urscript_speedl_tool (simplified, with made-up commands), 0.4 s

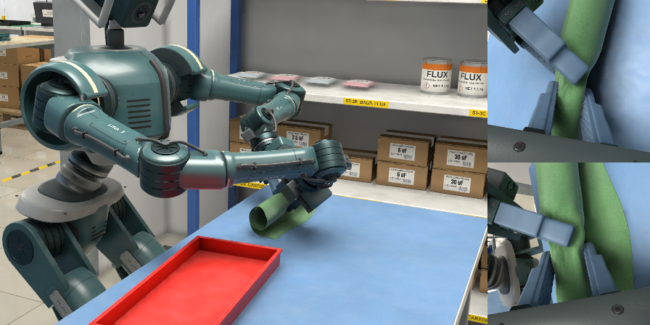R 96 443 1364, -31 60 73, 64 70 -31, 33. L 104 445 1390, 33 62 -72, -63 71 32, 25. Base. Camera 490, 1 26 97, 100 -2 0

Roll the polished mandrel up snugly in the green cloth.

right: speedl(in_tool([-0.001, 0.000, 0.000, 0.01, -0.01, 0.01]), a=5)
right: rq_move(106)
left: speedl(in_tool([0.000, 0.000, 0.000, 0.00, 0.00, 0.00]), a=5)
left: rq_move(219)
set_base([0.000, 0.000, 0.000])
